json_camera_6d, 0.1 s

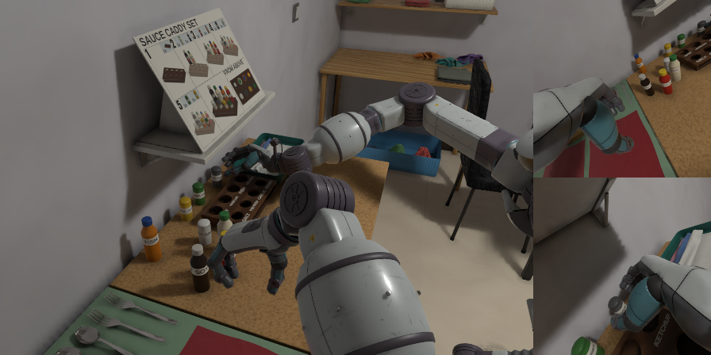R -130 -39 1348, -92 39 10, -13 -53 84, 62, tips 21 17 153, 30 99 154, 6 99 154. L -28 191 738, 0 85 53, 94 18 -29, 61, tips 21 -17 153, 30 -99 155, 6 -99 155. Base. Camera 768, 0 -85 -53
{"right": {"position": [-0.130, -0.039, 1.348], "rotation": [-0.379, -0.753, -0.538, -0.134, -0.531, 0.837], "gripper": 0.062, "thumb": [0.021, 0.017, 0.153], "index": [0.030, 0.099, 0.154], "middle": [0.006, 0.099, 0.154]}, "left": {"position": [-0.028, 0.191, 0.738], "rotation": [0.346, -0.502, 0.793, 0.938, 0.182, -0.294], "gripper": 0.061, "thumb": [0.021, -0.017, 0.153], "index": [0.030, -0.099, 0.155], "middle": [0.006, -0.099, 0.155]}, "base": [0.000, 0.000, 0.000]}

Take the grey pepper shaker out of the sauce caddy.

{"right": {"position": [-0.132, -0.038, 1.349], "rotation": [-0.380, -0.752, -0.538, -0.134, -0.531, 0.837], "gripper": 0.062, "thumb": [0.021, 0.017, 0.153], "index": [0.030, 0.099, 0.154], "middle": [0.006, 0.099, 0.154]}, "left": {"position": [-0.028, 0.191, 0.738], "rotation": [0.346, -0.502, 0.793, 0.938, 0.182, -0.294], "gripper": 0.061, "thumb": [0.021, -0.017, 0.153], "index": [0.030, -0.099, 0.155], "middle": [0.006, -0.099, 0.155]}, "base": [0.000, 0.000, 0.000]}
